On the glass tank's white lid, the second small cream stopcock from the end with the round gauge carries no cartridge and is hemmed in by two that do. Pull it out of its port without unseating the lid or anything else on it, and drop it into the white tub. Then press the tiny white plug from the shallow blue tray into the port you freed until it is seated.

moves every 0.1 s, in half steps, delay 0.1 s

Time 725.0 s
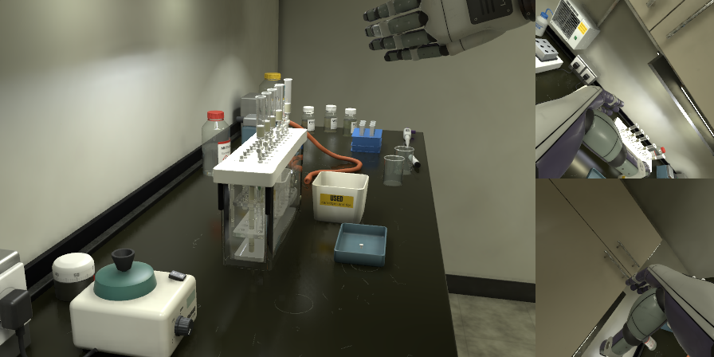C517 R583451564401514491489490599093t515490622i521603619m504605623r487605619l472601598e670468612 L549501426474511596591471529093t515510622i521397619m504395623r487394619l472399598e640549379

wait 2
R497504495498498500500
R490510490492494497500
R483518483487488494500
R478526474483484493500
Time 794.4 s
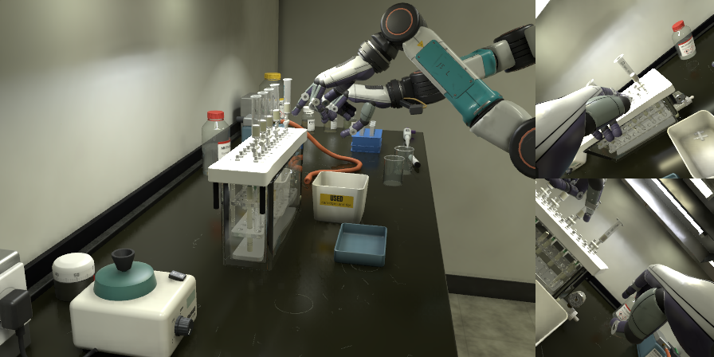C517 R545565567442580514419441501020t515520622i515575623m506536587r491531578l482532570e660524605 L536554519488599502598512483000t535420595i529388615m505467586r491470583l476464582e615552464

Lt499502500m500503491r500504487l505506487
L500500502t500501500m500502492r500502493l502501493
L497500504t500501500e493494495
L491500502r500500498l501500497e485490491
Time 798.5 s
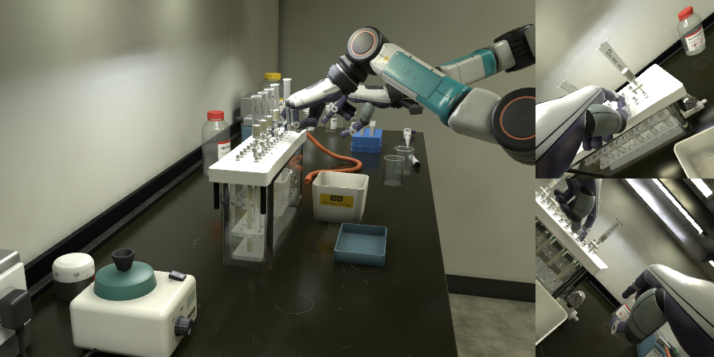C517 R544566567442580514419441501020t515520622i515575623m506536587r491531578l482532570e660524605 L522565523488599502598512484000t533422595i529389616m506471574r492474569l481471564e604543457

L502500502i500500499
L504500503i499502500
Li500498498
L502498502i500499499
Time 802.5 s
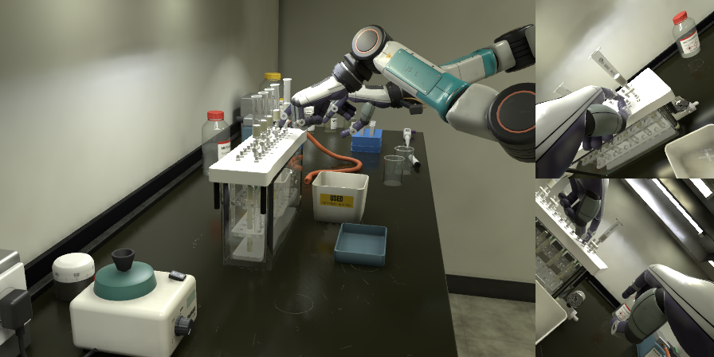C517 R544566567442580514419441501020t515520622i515575623m506536587r491531578l482532570e660524605 L525564526488599502598512484000t533422595i529390616m506471574r492474569l481471564e603542457

hold
hold
hold
L505498497
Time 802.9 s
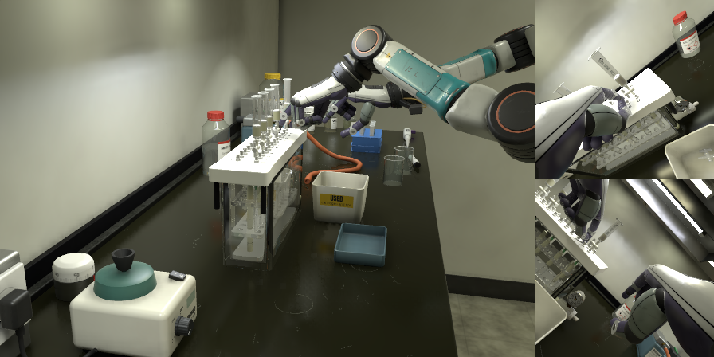C517 R544566568442580515419441501020t515520622i515575623m506536587r491531578l482532570e660524605 L525564527488599502598512484000t533422595i529390616m506471574r492474569l481471564e603542457

L507498495
L507498495
L507500497
L507500497
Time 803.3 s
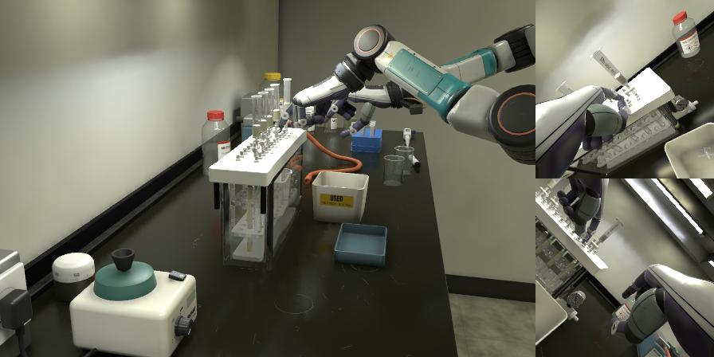C517 R544566567442580514419441501020t515520622i515575623m506536587r491531578l482532570e660525605 L526564526488599502598512484000t533422595i529389615m506471574r492474569l481471564e603542457

L507500497
L507500497
L509500498
L507500497
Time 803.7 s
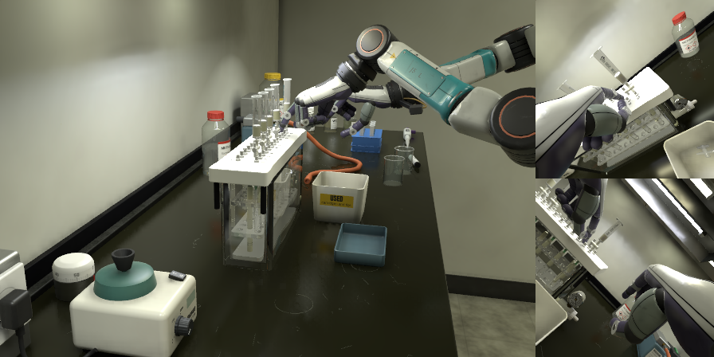C517 R544566567442580514419441501020t515520622i515575623m506536587r491531578l482532570e660525605 L527564526488599502598512484000t533422595i529388615m506471574r492474569l481471564e603543456

L506496499
hold
hold
L498500498
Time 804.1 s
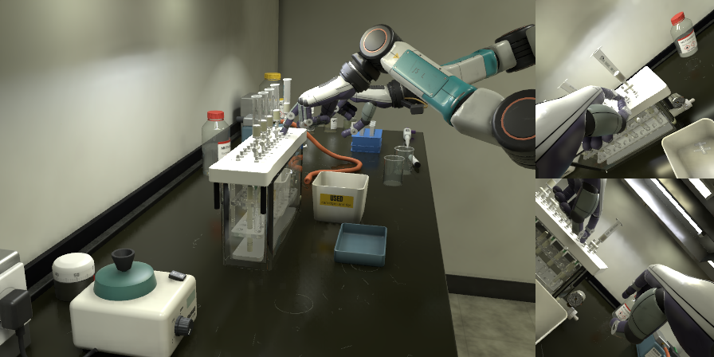C517 R545566567442580514419441501020t515520622i515575623m506536587r491531578l482532570e660525605 L528564526488599502598512484000t533422595i528390616m506471574r492474569l481471564e604544456

hold
hold
Li500499500
hold
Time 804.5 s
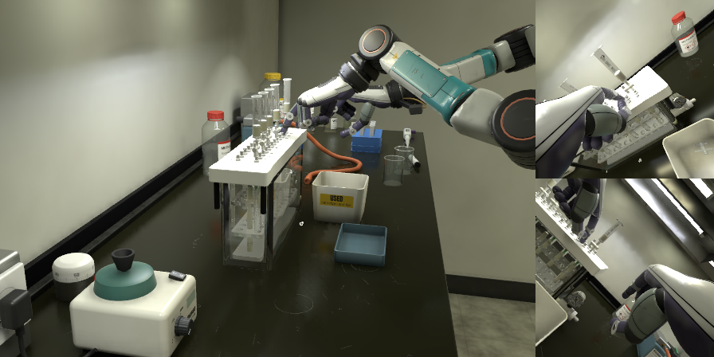C517 R544566567442580514419441501020t515520622i515575623m506536587r491531578l482532570e660525605 L528564525488599502598512484000t533422595i529390616m506471574r492474569l481471564e604544456

hold
Li500498499
Li500499499
hold
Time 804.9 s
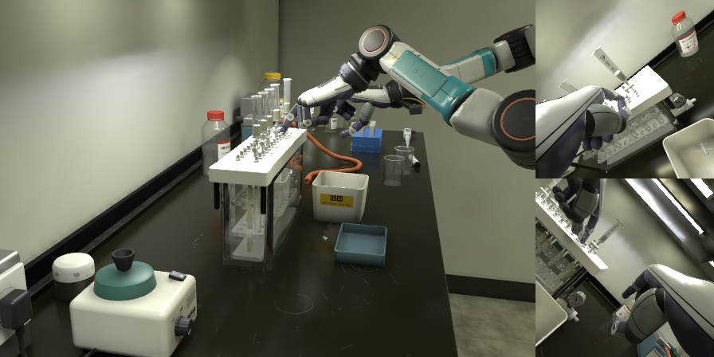C517 R544566567442580514419441501020t515520622i515575623m506536587r491531578l482532570e659525605 L528564525488599502598512484000t533422595i529389616m506471574r492474569l481471564e604544456

hold
Li500501500
Li500502500
hold
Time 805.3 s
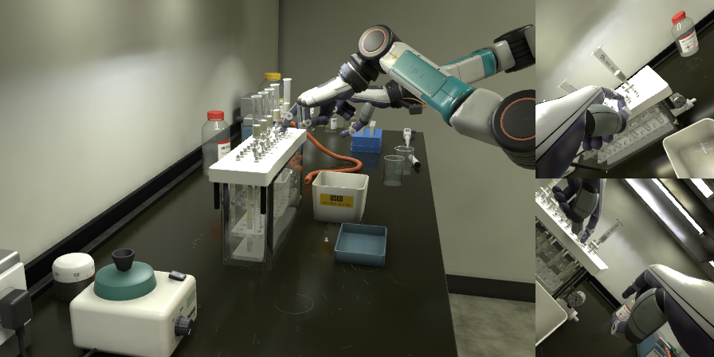C517 R544566567442580514419441501020t515520622i515575623m506536587r491531578l482532570e659525605 L527564525488599502598512484000t533422595i529389615m506471574r492474569l481471564e604544456

L504498501i500501501
Li499499500
Li499499500
Li499500500
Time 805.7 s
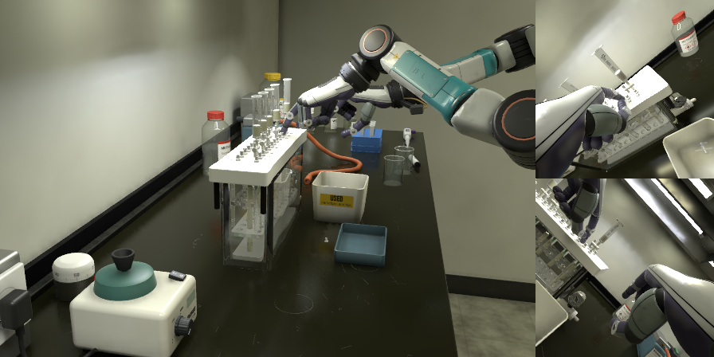C517 R545566567442580514419441501020t515520622i515575623m506536587r491531578l482532570e660525605 L528564525488599502598512484000t533422595i530390615m506471574r492474569l481471564e604544455

hold
Li499501501
hold
hold
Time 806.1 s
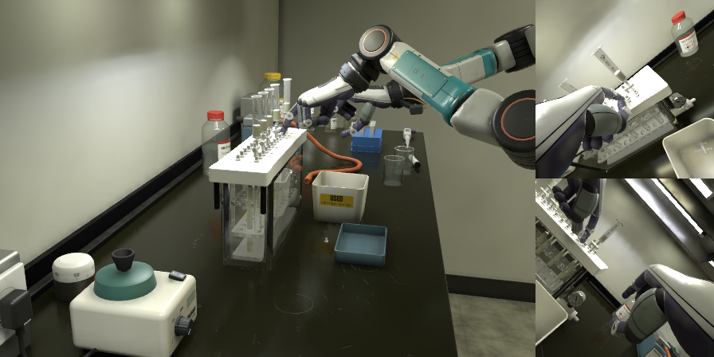C517 R544566567442580514419441501020t515520622i515575623m506536587r491531578l482532570e660525605 L528564525488599502598512484000t533422595i529390615m506471574r492474569l481471564e604544456

hold
Li500499500
hold
Li500502500
